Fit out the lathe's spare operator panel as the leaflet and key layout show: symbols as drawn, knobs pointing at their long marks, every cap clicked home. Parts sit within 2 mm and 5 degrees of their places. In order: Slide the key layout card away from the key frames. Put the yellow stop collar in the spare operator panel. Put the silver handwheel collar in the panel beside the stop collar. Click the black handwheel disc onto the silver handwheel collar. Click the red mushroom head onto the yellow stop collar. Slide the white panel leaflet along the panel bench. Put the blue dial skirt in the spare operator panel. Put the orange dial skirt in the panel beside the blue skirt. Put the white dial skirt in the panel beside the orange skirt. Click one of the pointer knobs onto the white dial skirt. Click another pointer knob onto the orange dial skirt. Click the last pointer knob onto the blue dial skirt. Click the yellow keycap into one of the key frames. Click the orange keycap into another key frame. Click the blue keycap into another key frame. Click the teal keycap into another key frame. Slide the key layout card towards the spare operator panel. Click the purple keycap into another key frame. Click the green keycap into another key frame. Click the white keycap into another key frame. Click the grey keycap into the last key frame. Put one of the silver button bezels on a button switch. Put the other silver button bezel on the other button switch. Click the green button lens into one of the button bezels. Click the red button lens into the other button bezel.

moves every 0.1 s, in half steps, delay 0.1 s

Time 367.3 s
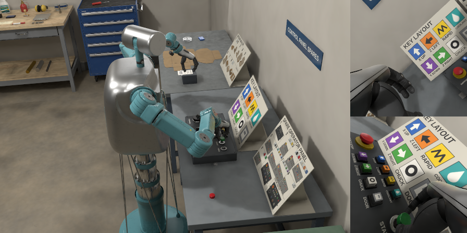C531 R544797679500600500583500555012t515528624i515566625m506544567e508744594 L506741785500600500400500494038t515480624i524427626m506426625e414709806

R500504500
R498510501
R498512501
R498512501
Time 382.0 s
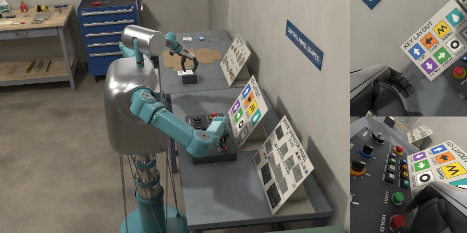C531 R544796664500600501545499589020t516522625i515572626m507543571e507731577 L506741785500600500400500494038t515480624i524427626m506426625e414709806

hold
hold
R501500502498500500500t500506500i500493500
R501502502
Rt500505500i500492499
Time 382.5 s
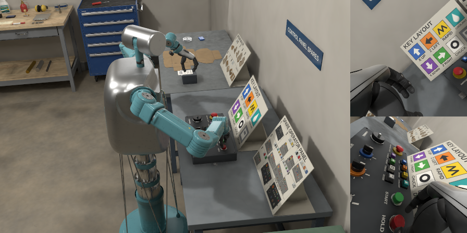C531 R545796664500600500545500589019t515523625i515571626m506543574e507731578 L506741785500600500400500494038t515480624i524427626m506426625e414709806

Rt499505500i500492499
Rt499504500i500493500
Rt500504500
R500504500t500505500i500494500
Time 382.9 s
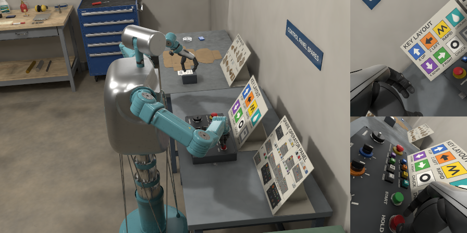C531 R545796665500600500545500589007t515530625i515561626m506543574e508732578 L506741785500600500400500494038t515480624i524427626m506426625e414709806

R500508500t500505500i501493500
R500512500t500505500i501493500
R500514500t500505500i501495499
R498516500i500497499
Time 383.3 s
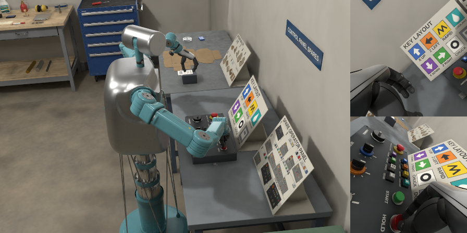C531 R545798665500600500545500589000t515536625i516554626m506543574e507732578 L506741785500600500400500494038t515480624i524427626m506426625e414709806

R499520498t501508497i502491497m500500499
Rm500500498
hold
R497522497i501492497m501500498
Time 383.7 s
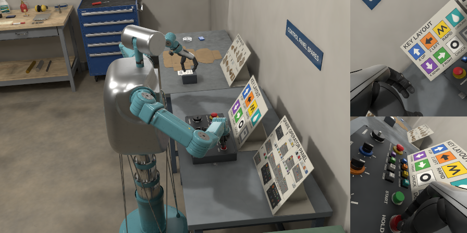C531 R545798665501600501545499589000t515534625i517553626m506543573e507732579 L505741785500600500400500494038t515480624i524427626m506426625e414709806

hold
hold
R495504495t501507498i501495498
R497486495t500499499i499506500m500500501
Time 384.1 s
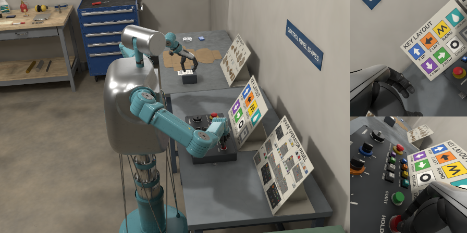C531 R545798665501600500545499589000t515534625i517552626m507543571e507733579 L505741785500600500400500494038t515480624i524427626m506426625e414709806

R499470498t500487500i499517500m499500503
R500460500t500482501i499520501
R498472500i499517500
hold
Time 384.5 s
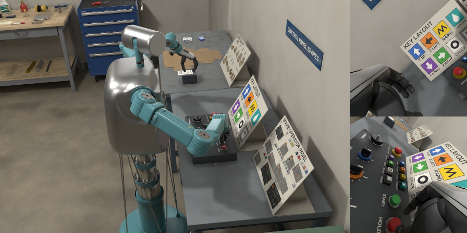C531 R545792665500600500545500589017t515523624i516568626m506543574e508730577 L506741785500600500400500494038t515480624i524427626m506426625e414710806

hold
hold
hold
R499482489500510500500t500496500i500504500
R494460476500520500500t500491500i500509500e490480473
